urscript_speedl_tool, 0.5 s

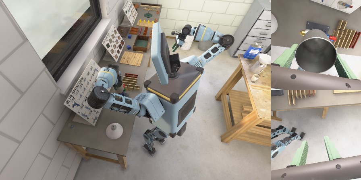R 358 858 1136, -33 94 2, 5 -1 100, 40. L -144 941 779, 3 98 17, 21 -17 96, 86. Base. Camera 2079, 0 79 61, 100 -1 0

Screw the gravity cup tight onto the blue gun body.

speedl(in_tool([0.000, 0.000, 0.000, 0.00, 0.00, 0.00]), a=5) # right
rq_move(161) # right
speedl(in_tool([-0.003, 0.005, 0.015, -0.03, 0.00, 0.00]), a=5) # left
rq_move(78) # left
set_base([0.000, 0.000, 0.000])
